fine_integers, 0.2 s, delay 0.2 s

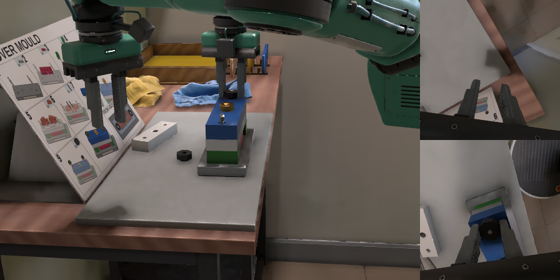R 430 102 975, -1 2 -100, -99 -12 0, 29. L 479 468 1024, 0 0 -100, 44 90 0, 30. Base. Camera -40 1187 1298, 41 -85 -34, -91 -42 -3
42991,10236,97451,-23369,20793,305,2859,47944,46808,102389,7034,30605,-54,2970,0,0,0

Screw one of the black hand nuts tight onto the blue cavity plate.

43104,10137,97572,-23082,21299,221,0,47995,46765,102380,7033,30607,-54,2970,1,-8,-3
